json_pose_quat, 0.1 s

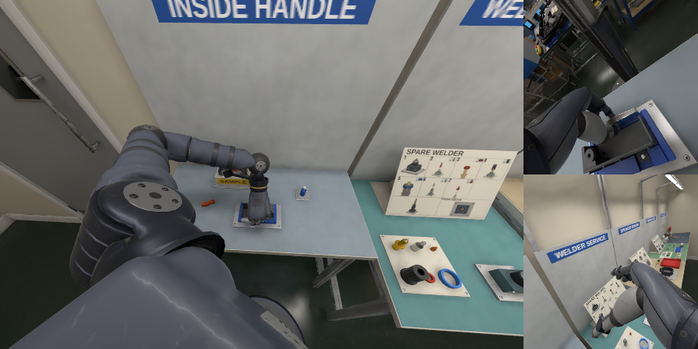R 488 -191 588, 56 59 -59, 82 -51 26, 96, tips 15 -12 123, 21 106 124, 4 106 125, -13 107 122, -28 104 102. L 312 284 45, 4 4 -100, 73 68 6, 2, tips 15 -34 124, 16 -58 125, 6 -45 63, -10 -43 55, -22 -42 51. Base. Head 44 49. Camera 107 54 650, 48 45 -75, 69 -73 0
{"right": {"position": [0.488, -0.191, 0.588], "rotation": [0.109, -0.749, -0.482, -0.441], "gripper": 0.096, "thumb": [0.015, -0.012, 0.123], "index": [0.021, 0.106, 0.124], "middle": [0.004, 0.106, 0.125], "ring": [-0.013, 0.107, 0.122], "little": [-0.028, 0.104, 0.102]}, "left": {"position": [0.312, 0.284, 0.045], "rotation": [0.013, 0.400, 0.916, 0.025], "gripper": 0.002, "thumb": [0.015, -0.034, 0.124], "index": [0.016, -0.058, 0.125], "middle": [0.006, -0.045, 0.063], "ring": [-0.010, -0.043, 0.055], "little": [-0.022, -0.042, 0.051]}, "base": [0.000, 0.000, 0.000], "head": [0.760, 0.849]}

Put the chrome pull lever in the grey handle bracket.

{"right": {"position": [0.489, -0.191, 0.588]}, "left": {"position": [0.322, 0.289, 0.045], "rotation": [0.009, 0.404, 0.914, 0.027], "gripper": 0.000, "thumb": [0.016, -0.046, 0.120], "index": [0.018, -0.046, 0.121], "ring": [-0.011, -0.044, 0.055], "little": [-0.021, -0.041, 0.051]}, "head": [0.758, 0.849]}
